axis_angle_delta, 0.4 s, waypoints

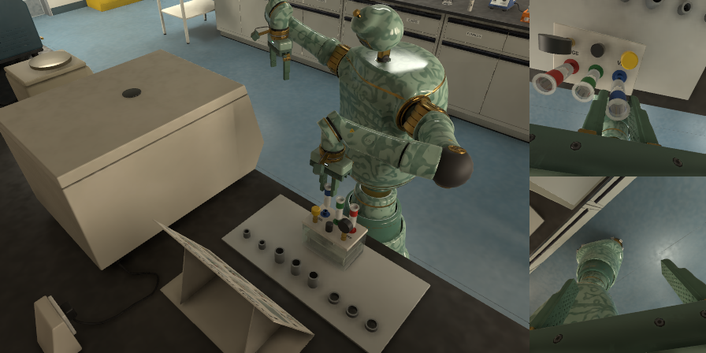R 329 -248 361, 0 0 -100, 0 -100 0, 110. L 391 261 217, 0 0 -100, 41 -91 0, 27. Base. Camera 850 1004 990, -26 -72 -64, -93 36 -3

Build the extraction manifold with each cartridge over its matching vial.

right position: 0.0 0.0 0.0
left position: 0.3 -0.3 -1.0; gripper: 1.2
base: 0.0 0.0 0.0
